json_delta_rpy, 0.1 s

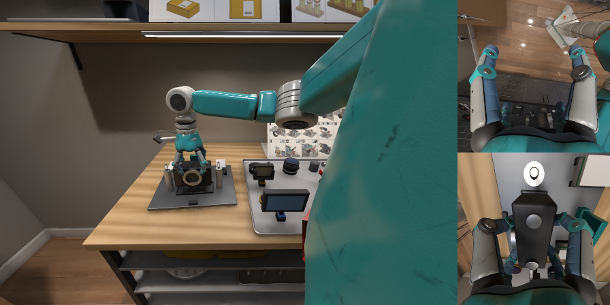R 471 -352 104, -1 1 -100, -6 -100 -1, 64, tips 0 -40 123, 40 0 122, 0 38 122, -44 0 123. L 325 424 627, 0 0 -100, 0 -100 0, 126, tips 0 73 123, 73 0 123, 0 -73 123, -73 0 123. Base. Head -55 28. Camera 129 -75 387, 51 -72 -47, -82 -57 0

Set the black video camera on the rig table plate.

{"right": {"position": {"x": 0.6, "y": 0.8, "z": -0.9}, "grip": 0.39}}
